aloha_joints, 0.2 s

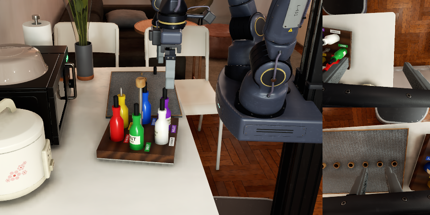R joints -42 29 -48 117 2 42 -13, 392 -214 942, 0 1 -100, -16 99 1, 34. L joints 0 -2 -16 99 -20 78 -12, 349 383 1110, 0 0 -100, 0 100 0, 110. Torso joints 530. Base. Camera 348 1308 1474, 2 -90 -44, -100 -3 2
[-0.007, -0.031, -0.280, 1.724, -0.353, 1.363, -0.214, 1.00, -0.727, 0.501, -0.845, 2.037, 0.038, 0.738, -0.234, 0.31, 0.530, 0.000, 0.000, 0.000]

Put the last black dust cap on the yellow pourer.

[-0.007, -0.031, -0.280, 1.724, -0.354, 1.363, -0.214, 1.00, -0.555, 0.503, -0.835, 2.004, 0.038, 0.712, -0.360, 0.31, 0.530, 0.000, 0.000, 0.000]
